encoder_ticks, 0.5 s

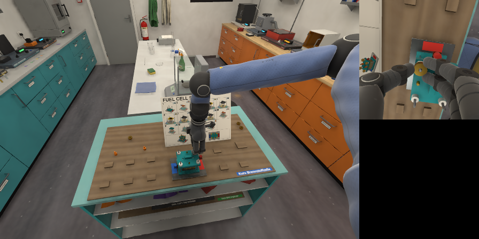R joints 98 35 -107 123 -76 -2 -12, 610 -118 136, 1 0 -100, -99 -17 -1, 13, tips 0 -19 177, 15 16 178, -15 16 177. Torso joints 777. Base. Head -4 42. Camera 141 -10 759, 74 -4 -67, -6 -100 0
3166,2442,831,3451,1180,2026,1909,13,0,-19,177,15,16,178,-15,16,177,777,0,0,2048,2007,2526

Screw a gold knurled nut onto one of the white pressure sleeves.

3174,2443,818,3455,1190,2026,2523,0,0,-11,173,15,11,176,-15,11,175,777,0,0,2048,2005,2526
